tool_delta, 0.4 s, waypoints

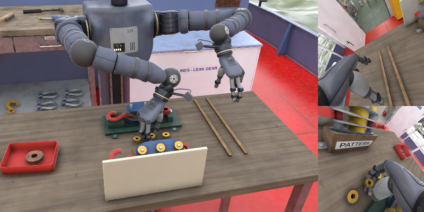R 1 714 918, 0 100 0, -69 0 -72, 19, tips 15 29 124, 24 63 126, 6 62 125, -9 40 61, -21 40 55. L 280 591 1043, 1 100 -2, -48 2 88, 96, tips 16 12 123, 24 -106 124, 7 -106 126, -10 -40 66, -21 -39 60. Base. Camera 734, 2 54 84, 100 -4 0

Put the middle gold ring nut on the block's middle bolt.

R500500496500500500485t501512497i499493498m500496498r500501496l500501497 L500500500t500500500i500500500m500500500r500500500l500500500 B500500500
